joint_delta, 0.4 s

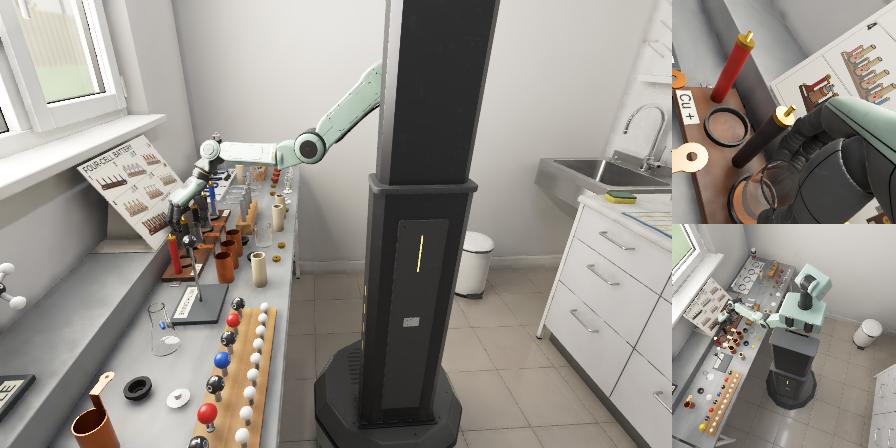R joints -76 39 51 31 -68 -60, 143 690 92, 0 1 -100, -63 78 1, 52, tips 19 19 149, 31 89 150, 8 90 150, -13 52 67. Torso joints 739. Base. Camera -970 289 627, 90 -7 -44, -8 -100 1

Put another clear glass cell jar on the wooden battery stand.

R500499500501501499511t500494500i500507500m500506500r500499503 B500500500
